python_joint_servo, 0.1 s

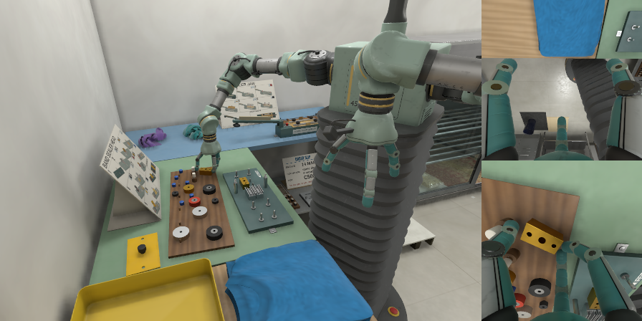R joints 69 91 -117 90 -102 50 41, 248 -616 39, 0 0 -100, -57 82 0, 48, tips 0 -79 146, 7 4 147, -7 4 147. L joints 99 33 -84 113 -119 120 -50, 436 122 360, 0 0 -100, 0 -100 0, 142, tips 0 82 147, 71 -41 147, -71 -41 147. Torso joints 497. Base. Camera 971 299 674, -63 -63 -46, -69 72 -4
right.servo_j([1.211, 1.580, -2.037, 1.568, -1.787, 0.866, 0.714])
right.gripper.move(0.048)
right.move_thumb(0.000, -0.079, 0.146)
right.move_index(0.007, 0.004, 0.147)
right.move_middle(-0.007, 0.004, 0.147)
left.servo_j([1.735, 0.576, -1.469, 1.964, -2.081, 2.090, -0.874])
left.gripper.move(0.142)
left.move_thumb(0.000, 0.082, 0.147)
left.move_index(0.071, -0.041, 0.147)
left.move_middle(-0.071, -0.041, 0.147)
torso.move(0.497)
base.move(0.000, 0.000, 0.000)

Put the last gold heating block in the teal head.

right.servo_j([1.200, 1.568, -2.046, 1.555, -1.771, 0.843, 0.716])
right.move_middle(-0.006, 0.003, 0.146)
left.servo_j([1.736, 0.573, -1.469, 1.961, -2.081, 2.090, -0.874])
